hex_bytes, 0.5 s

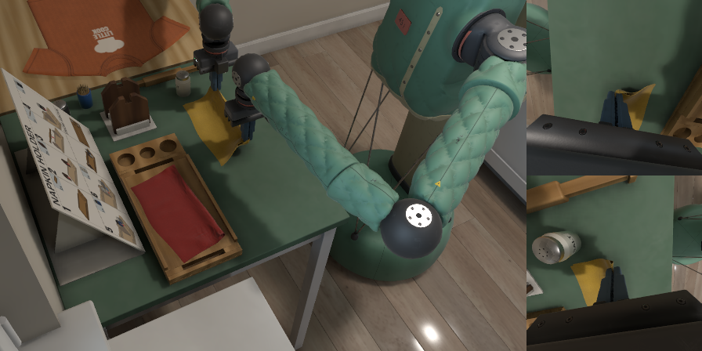R -62 1076 1192, 0 100 0, 89 0 47, 2. L 27 1075 1007, 0 100 0, -89 0 -46, 2. Base. Camera 1129, 5 77 63, 100 -6 0

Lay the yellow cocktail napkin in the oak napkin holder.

6B84A83C1800800800FF5956B503C1800800800FFF801801803
